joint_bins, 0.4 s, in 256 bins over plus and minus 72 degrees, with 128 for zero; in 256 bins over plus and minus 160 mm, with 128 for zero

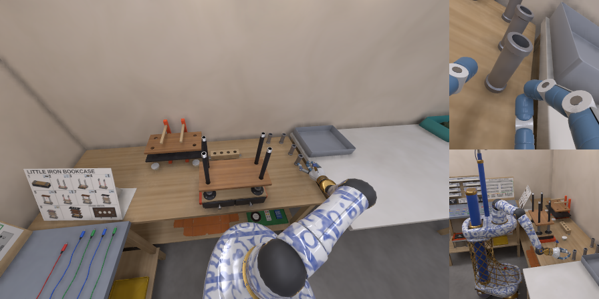R joints 64 80 10 70 -75 -53 117, 583 -462 835, 96 -4 -28, -4 -100 -1, 33, tips 0 -56 147, 7 4 147, -7 5 146. Torso joints 583. Base. Head -6 46. Camera 20 143 1609, 70 -7 -72, -10 -100 0

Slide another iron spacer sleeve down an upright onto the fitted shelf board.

121 138 128 108 126 132 138 58 128 128 128 128 128 128 128 128 128 128 128 128 128 128 128
